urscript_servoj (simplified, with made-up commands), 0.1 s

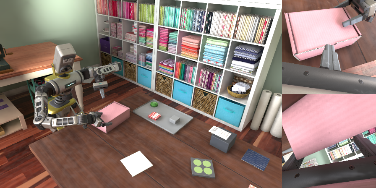R joints 71 39 -62 75 -56 63 -47, 560 -86 83, 12 89 -45, -95 23 21, 110. L joints 102 50 -82 137 -116 66 61, 413 58 150, 65 -45 -61, -57 -82 1, 0. Torso joints 272. Base. Camera 1414 -955 962, -47 74 -49, 84 55 2
right: servoj([1.2396, 0.6860, -1.0791, 1.3083, -0.9779, 1.1020, -0.8140])
right: rq_move(0)
left: servoj([1.7773, 0.8684, -1.4305, 2.3868, -2.0274, 1.1589, 1.0729])
left: rq_move(255)
set_torso([0.272])
set_base([0.000, 0.000, 0.0000])

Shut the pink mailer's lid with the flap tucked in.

right: servoj([1.2353, 0.6840, -1.0799, 1.3028, -0.9843, 1.1065, -0.8367])
left: servoj([1.7784, 0.8729, -1.4279, 2.3846, -2.0195, 1.1583, 1.0644])
left: rq_move(254)
set_base([0.000, 0.000, -0.0003])
